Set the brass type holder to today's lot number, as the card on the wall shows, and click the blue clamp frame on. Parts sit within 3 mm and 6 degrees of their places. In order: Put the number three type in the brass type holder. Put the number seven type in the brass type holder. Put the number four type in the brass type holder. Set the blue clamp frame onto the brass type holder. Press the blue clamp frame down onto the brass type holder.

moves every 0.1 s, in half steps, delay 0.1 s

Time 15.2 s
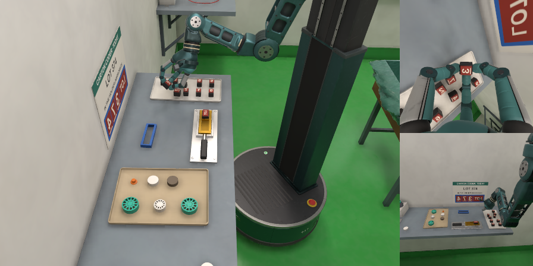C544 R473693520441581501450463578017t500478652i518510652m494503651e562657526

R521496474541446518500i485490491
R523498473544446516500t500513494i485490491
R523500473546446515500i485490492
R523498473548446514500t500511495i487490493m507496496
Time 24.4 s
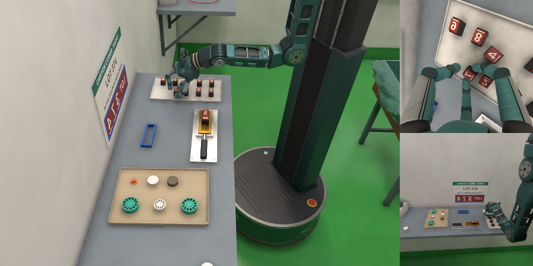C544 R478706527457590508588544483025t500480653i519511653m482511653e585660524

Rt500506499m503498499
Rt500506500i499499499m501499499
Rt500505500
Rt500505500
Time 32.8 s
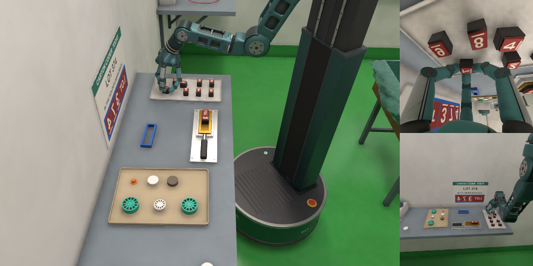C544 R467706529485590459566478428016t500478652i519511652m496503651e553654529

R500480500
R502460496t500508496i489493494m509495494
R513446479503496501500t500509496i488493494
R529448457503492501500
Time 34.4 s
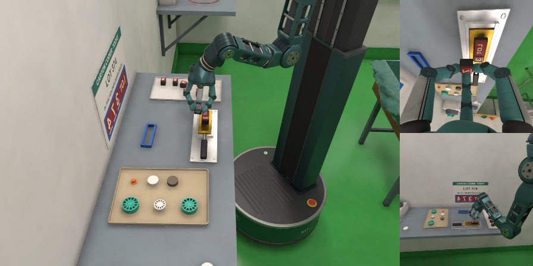C544 R502694480489593466583490445015t500479651i519511651m496502650e577660520

R521528469
R508530487
R502522499
hold
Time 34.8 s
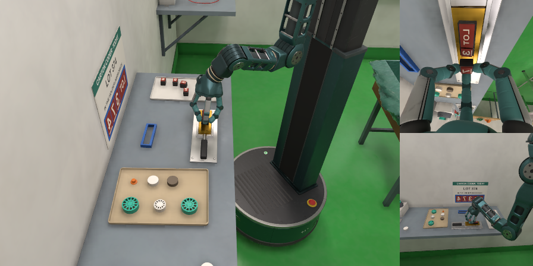C544 R507699473490594467585491448015t500479651i519511651m496502650e579660521

hold
Ri485491492m510494494
R500500500498498501500
R499502503
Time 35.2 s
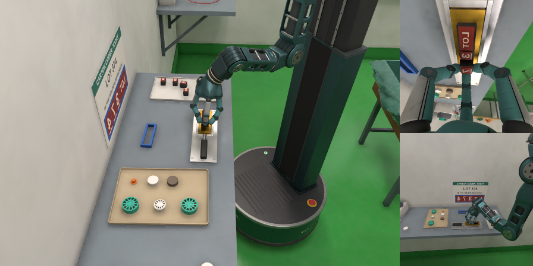C544 R506700473490594467585491448015t500479651i519511651m496502650e580660521

R499502506
R500504507
R502504506
R501506504
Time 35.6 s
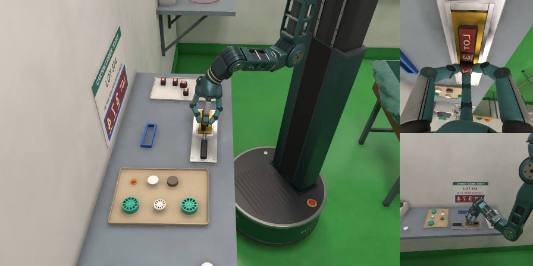C544 R506700474489593466586491449015t500479651i519511651m496502651e580660521

hold
R500504500
R503502501
R502502499499500498500
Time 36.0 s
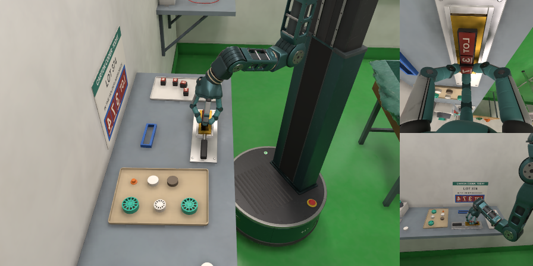C544 R506701475489593466586491449015t500479651i519511651m496502651e581660522

R500502500499500496500
R496504501499500491500
R496506501499500488500
R496506501501500490500
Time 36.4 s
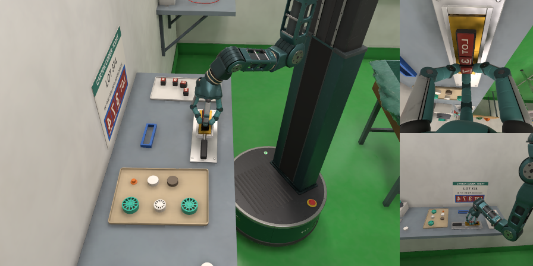C544 R507702475492594466585488449015t500479651i519511651m496502651e580660521

R497506499501500494500
hold
hold
Rt500508496i488493494m507496495
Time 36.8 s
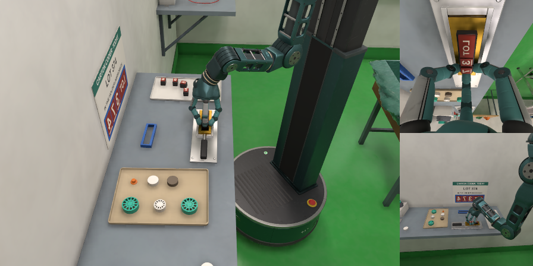C544 R506703475497594466585484449015t500479651i519511651m496502651e577660520

R500500500t500503499i496498499m502499499
Rt500499500i501500500m499500500
Rt500499500i501501500m499501500
Rt500498500i502501500m498501500
R498498501
R500486500
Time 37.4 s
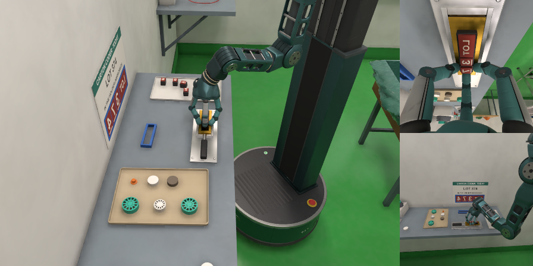C544 R506702475497594466585484449019t500477652i520512651m494503651e577660520

R498472504500502500500t500499500
R493464522502510496500
R485466546507518493500m494504500
R477474570512524489500t500501501i499500501m488507501
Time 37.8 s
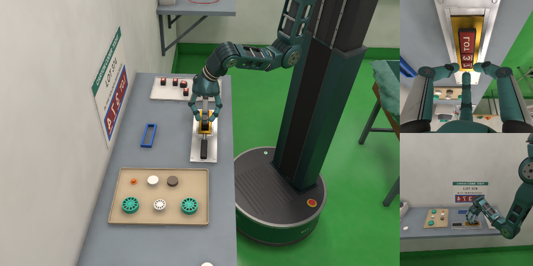C544 R506698476497594466583484447021t500475652i521512652m493504651e576660519

R474484587515528490500t500502501i499499501m488507501
R471492594515532490500m491505501
R471496594515532490500t500501500
R471498594516532492500
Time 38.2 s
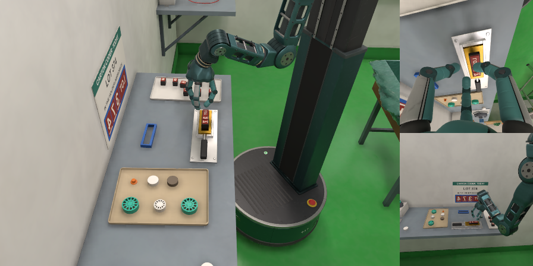C544 R501694493498597475570484431029t500477652i520512653m482510652e571659519

R473502593517532493500
R473504593517534493500
R471506594517534493500
R471508594516532494500
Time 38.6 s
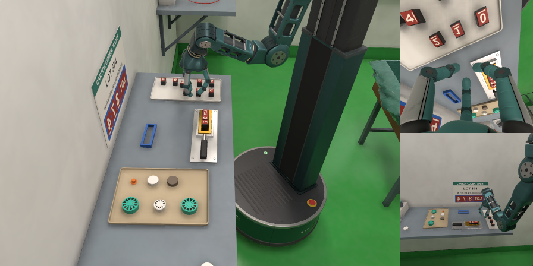C544 R495694512499599486551489415030t500477652i520512653m480512652e565658519

R473512590515528497500
R477514578512524499500
R480514567510518501500
R485516553509514499500
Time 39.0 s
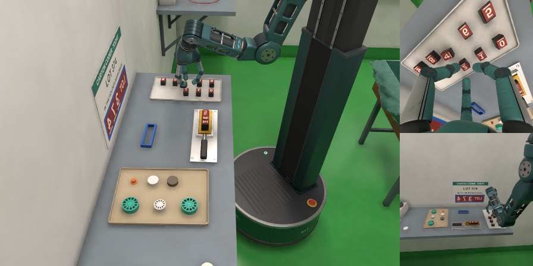C544 R490697531500600496532496405030t500477652i520512653m480512652e559657522

R489516541506510498500
R493510522503506501500
hold
hold
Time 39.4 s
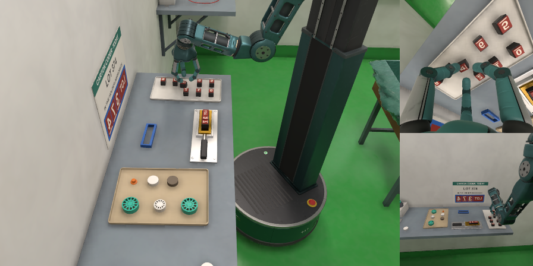C544 R487700540500600499525499403030t500477652i520512653m480512652e556656523

hold
hold
R500518500
R501536502502500499500
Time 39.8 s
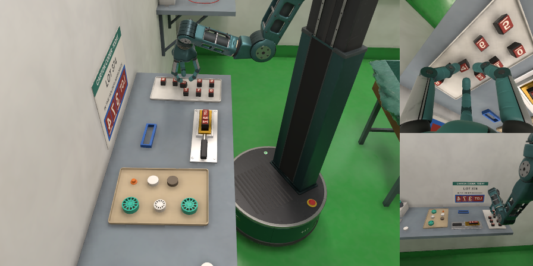C544 R487699540500600500525500403030t500477652i520512653m480512652e556656523

R503540501
R502530499
R499516498
R500506500
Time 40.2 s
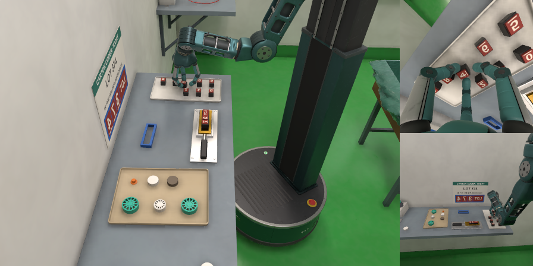C544 R487706540500600500525500403030t500477652i520512653m480512652e557656523

hold
hold
Rt500505500i496497500m504498500
hold
Rt500505500i495497500m504498500
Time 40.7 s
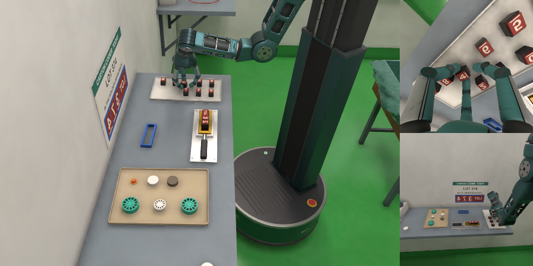C544 R487707540500600500525500403028t500478652i519511653m481511652e557656523

Rt500499500i495497500m499500500
Rt500499500i495497500
Ri495497500
Ri495497500
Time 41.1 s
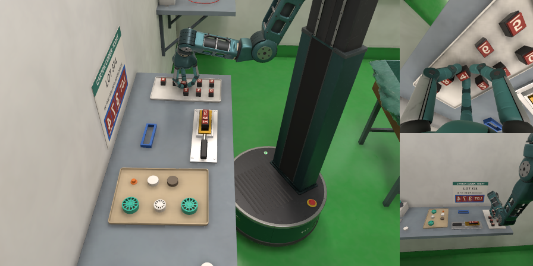C544 R487707540500600500525500403021t500480653i513508653m482511653e557656523

Ri495497500
Ri495497500
Ri495497499
Rt500504498i496498497m504498498
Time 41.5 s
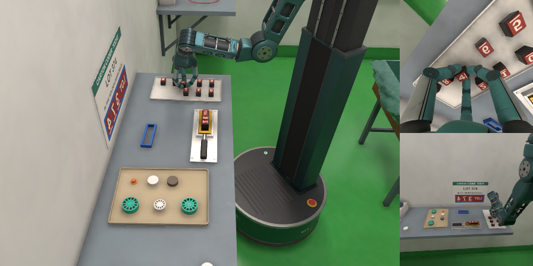C544 R487707540500600500525500403018t500480653i508505653m481511653e557656523

Rt500508497i492496495m509495496
hold
Rt500507498i493496496m509495497
Rt500508497i492495495m510494496
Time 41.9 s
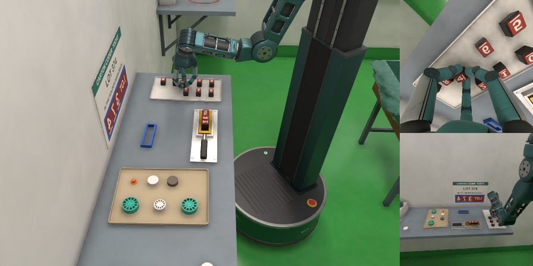C544 R487707540500600500525500403012t500482652i504503651m483510652e557656523

Ri491495494m511494495
Rt500509496m511494494
Rm512493494
Ri491495494
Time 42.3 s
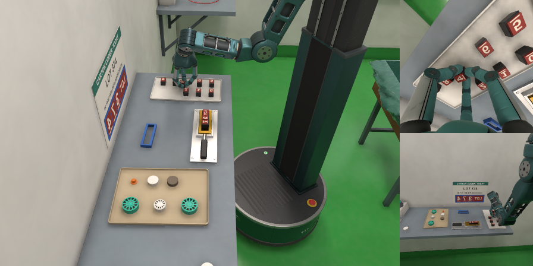C544 R487707540500600500525500403011t500482652i504502651m483510652e557656523

R500490500t500510496
R500472500i490495494m513493494
R492452496501498502500t500510495
R481440489499496503500i490494493m513493493
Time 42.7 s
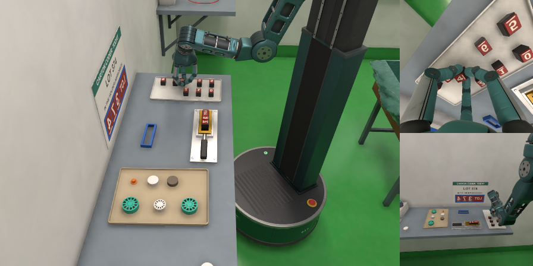C544 R487703540500600500525500403011t500483652i504502651m483510652e557656523

R460448476501492504500m514492493
R435470464503488508500t500511495
R428500461506486508500m514492492
R438528465503488508500i489494493m515492492
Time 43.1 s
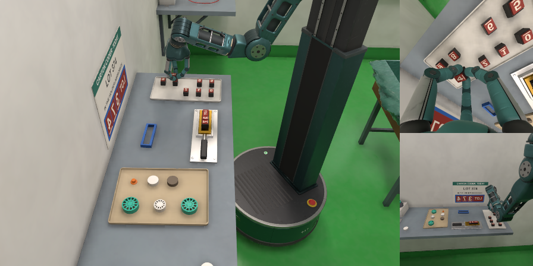C544 R477695534496600502531503405011t500483652i504502651m484510652e551654522

R460544476502492506500t500512494i488493492m516491491
R481548489
R496544498501498502500
R501536502
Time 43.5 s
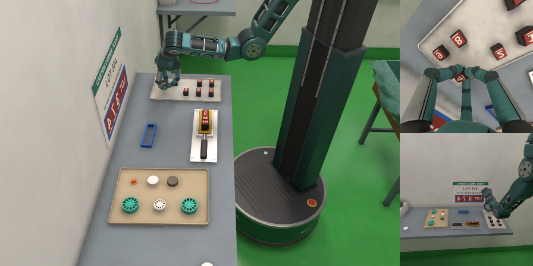C544 R470703530493600503536505407010t500483652i504502651m484509652e546652519

R503524501
hold
hold
R500500500i489494493
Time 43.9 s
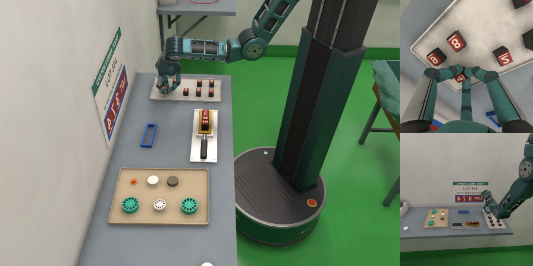C544 R470708530492600503536506407010t500483652i504502651m484509652e547652519

hold
Rt500506497i494497496m508496496
R500498500t500499500i499500500m501500500
Ri501500500m499500500
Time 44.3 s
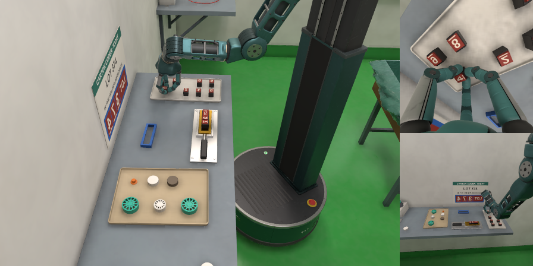C544 R470708530492600503536506407011t500482652i504502651m483510652e547652519

R500498500t500499500i501501500m499501500
Rt500499500i502501500m499501500
Rt500498500i503501500m498501500
R500490500t500491500i512507501m492504500
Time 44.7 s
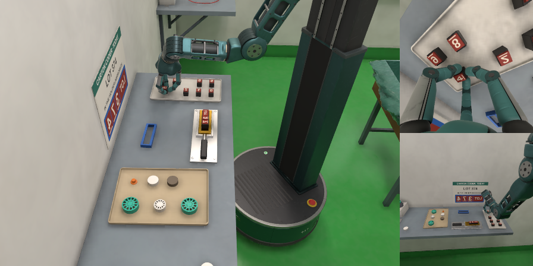C544 R470707530492600503536506407016t500480652i506503651m481511652e547652519

R500474500t500492500i516509501m493504500
R498464501494494502500t500496500m496502500
R498466501484482501500m500500501
R499472506477472501500m502499500
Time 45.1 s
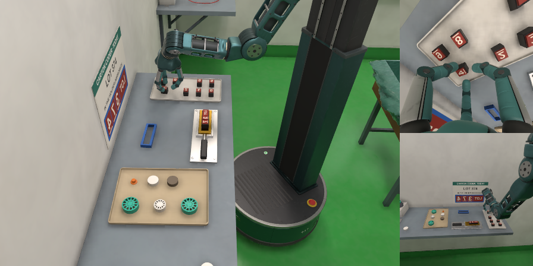C544 R470702530492600500539503408036t500473652i520512652m475514652e547652520

R497476507475468502500i502501500
R494482509474468505500
R493488507474470505500
R491492508474470505500
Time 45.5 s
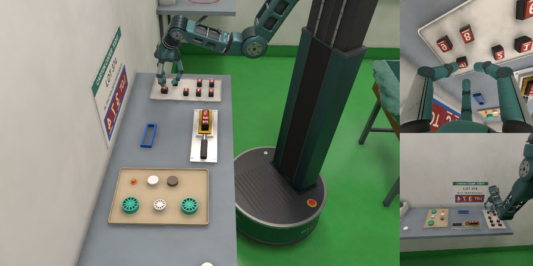C544 R469698531492598481558489419036t500473652i522513652m477513652e549653524

R491496508474470508500
R491502508475472509500
R491510508478476510500
R493510507484482508500
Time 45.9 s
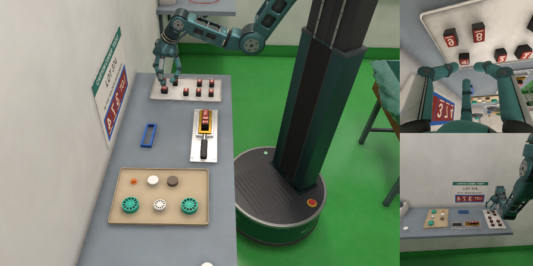C544 R467697532493592463574480436036t500473652i523513652m477513652e548653530

R497506502491492504500
R500502500
hold
hold
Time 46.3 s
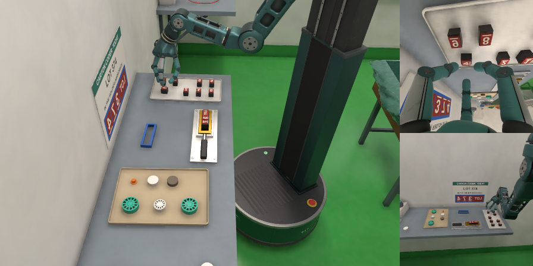C544 R467698533493590457578478441036t500473652i523513652m477513652e548652532

R499510491
R496520483500502500500
R496528483500504500500
R498528489
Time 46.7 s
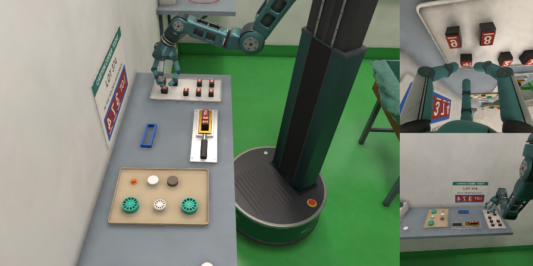C544 R466701531493590457577478441036t500473652i523513652m477513652e548652531

R501526494
R501520497
R500510500
hold
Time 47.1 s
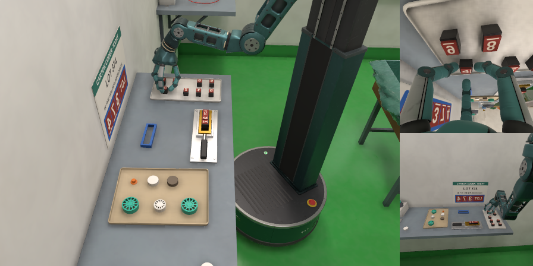C544 R466706530492590457577478440036t500473652i523513652m477513652e549653531

hold
R500500500
Rt500502500i498499500m502499500
Rt500504500i497498500m504498500
Rt500504500
Rt500504500i497498500m504498500
Rt500499500i501500500m504498500
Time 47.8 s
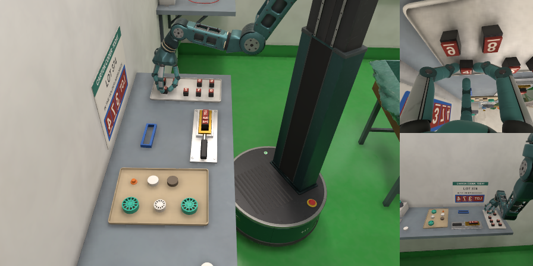C544 R466706530492590457577478440031t500476652i521512652m480512652e549653531

Rt500499500m504498500
Rm504498500
Rm504498500
Rm504498500
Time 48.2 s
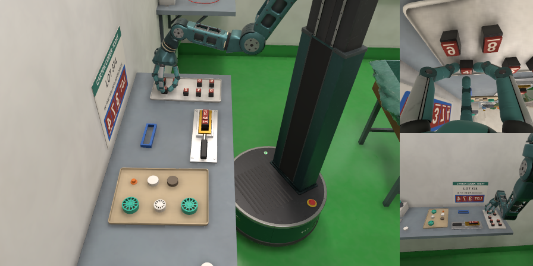C544 R466706530492590457577478440028t500476653i521512652m484509652e549653531

Rm504498500
Rm504497500
Rm504497500
Rm504497500
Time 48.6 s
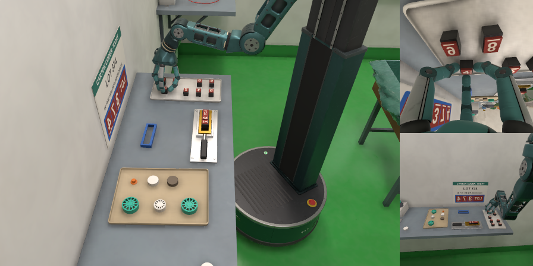C544 R466706530492590457577478440025t500476653i521512652m488507653e549653531

Rm505497500
Rm505497500
Rt500501500m501499499
Rt500505498i495497498m505497496
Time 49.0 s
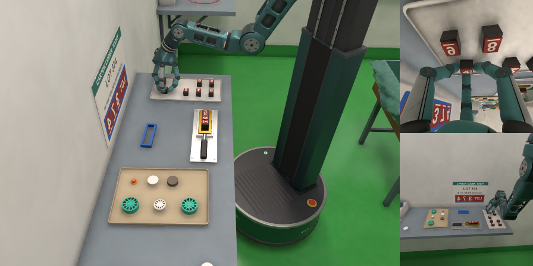C544 R466706530492590457577478440022t500476652i521512652m493504653e549653531

Rt500507498i492496497m507496495
hold
Rt500506498i492495497m507496496
Rt500507497i491495496m508495495
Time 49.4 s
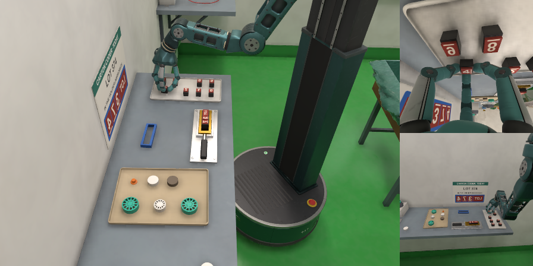C544 R466706530492590457577478440017t500478652i520511652m495503651e549653531

Rt500508496i490494495
hold
R500496500i489494495m509495494
R500478500t500508497
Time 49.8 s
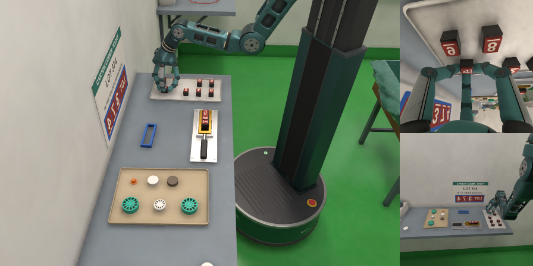C544 R466706530492590457577478440016t500479652i519511651m495503651e549653531

R502456496t500509497i489493495
R517446474501498502500
R533450449502496503500t500509496i488493494m509494494
R551464425504496502500t500510495i487492494m510494493
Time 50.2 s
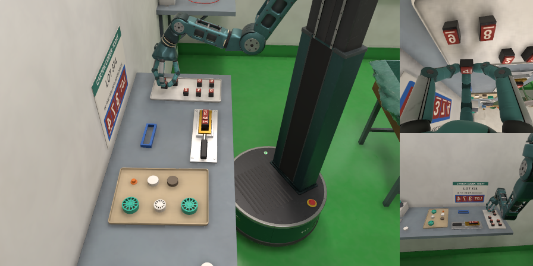C544 R467699528491590457577479440016t500479652i519511651m496503651e550653530

R559474408504494502500t500511495i485491493m512493492
R566484401504494502500
R565490399504494502500
R564496402504494502500
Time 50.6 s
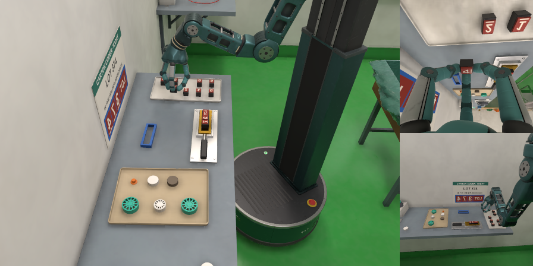C544 R479693511491591460580482442016t500479652i519511651m496502651e561657524

R564498402502494503500
R566502401502494503500
R563504400504492502500
R559506405504494502500
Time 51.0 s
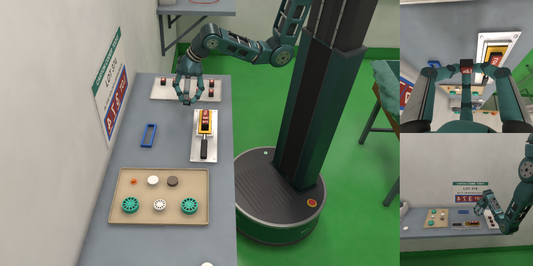C544 R492692491490592462582486445016t500479652i519511651m496502651e572659520

R554510416502494503500
R546516428501496502500
R537522444501496502500
R523528466t500511495m511494493
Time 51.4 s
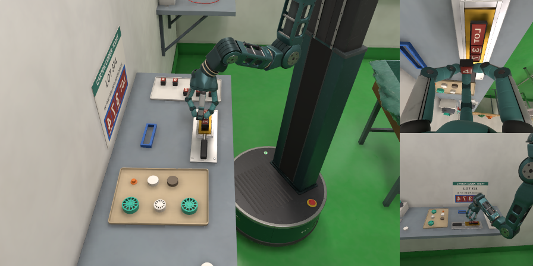C544 R503694473489593465584490447016t500479652i519511651m496502651e577660519

R510530486500498500500
R501522497
hold
hold
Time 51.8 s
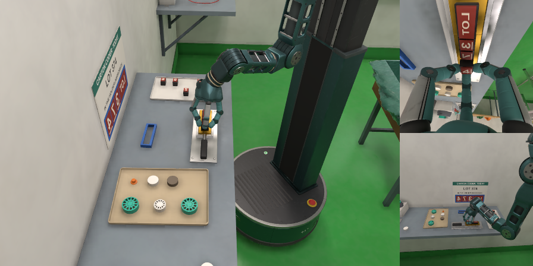C544 R506700469489593465585490448016t500479651i519511651m496502651e578660519

hold
R501500504501498497500
R500502507
R500504507
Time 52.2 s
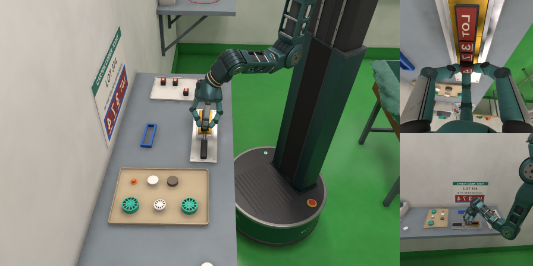C544 R506700469491593465585490449016t500479651i519511651m496502651e578660519

R501504504
R501504502
R500504500
R503504501
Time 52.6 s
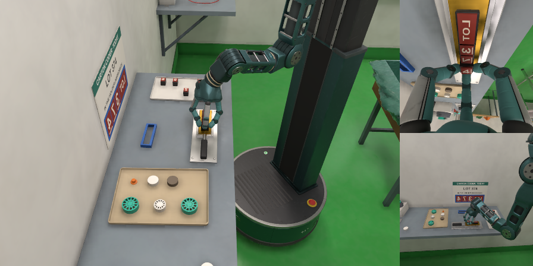C544 R506701470491593465585489449016t500479651i519511651m496502651e578660520

hold
R501502502501500497500
R498504501500500493500i485491492m510494494
R497504502501500490500
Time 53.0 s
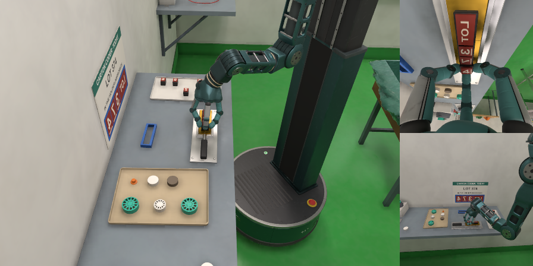C544 R506701470492593465585488449016t500479651i519511651m496503651e578660520

R496506501501500490500
R496506501499500491500
R498506501498500494500
hold
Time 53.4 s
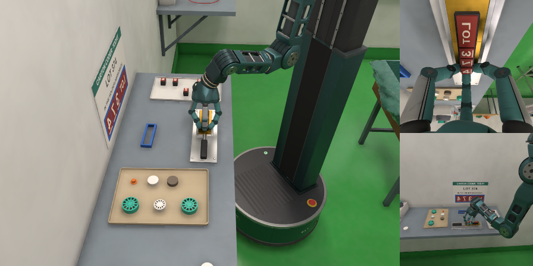C544 R506703470498593464584482449016t500479651i519511651m496503651e575660518

hold
Rt500508496i489493494m508495495
R500502500t500503499i496498499m503498499
Rt500499500i501500500m499500500
Rt500499500m499501500
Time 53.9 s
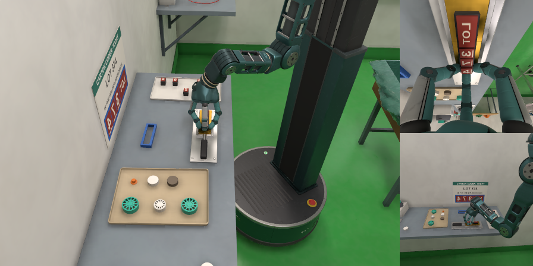C544 R506703470498593464584482449016t500479651i519511652m495503651e575660518

Rt500498500i501501500m498501500
R500498500t500497500i502501500m498501500
R501486502t500493500i505503500m493504500
R496472501502498499500t500486501i512507501m483510501
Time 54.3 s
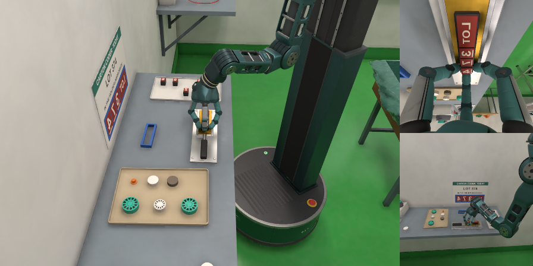C544 R506702470499593464584482449020t500477651i521512652m493504651e575660518

R474462498507492503500t500483501i515508501m475514501
R449462496513484506500t500487501m478513501
R423472493519476507500t500494500
R409484493522472507500t500501500i501501500
